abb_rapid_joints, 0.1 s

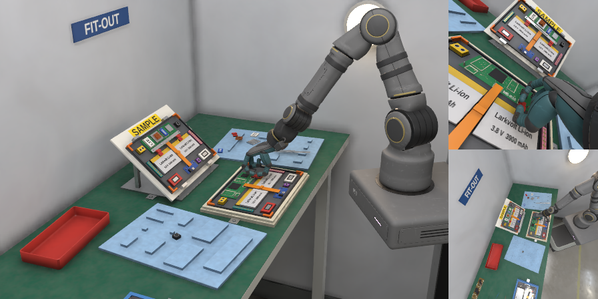R joints 71 22 45 133 56 -14 -51, 424 -176 24, 10 12 -99, 77 -64 0, 2, tips 15 28 90, 19 47 92, 6 37 52. Torso joints 494. Base. Camera 716 1253 764, -13 -90 -41, -99 15 -3
MoveAbsJ [71.2,21.7,44.5,133.3,56.2,-14.0,-50.7], vmax, fine, tool0;
g_MoveTo 1.7;
Set_thumb [14.9,28.0,90.4];
Set_index [18.8,47.0,91.8];
Set_middle [5.6,37.5,52.3];
Set_torso [494.0];
Set_base [0.0,0.0,0.0];

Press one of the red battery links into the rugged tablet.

MoveAbsJ [70.4,20.5,43.7,133.3,57.9,-13.1,-51.6], vmax, fine, tool0;
g_MoveTo 5.0;
Set_thumb [14.4,26.9,90.4];
Set_index [18.0,51.0,91.8];
Set_middle [5.5,36.5,57.3];
Set_base [0.1,0.1,0.0];
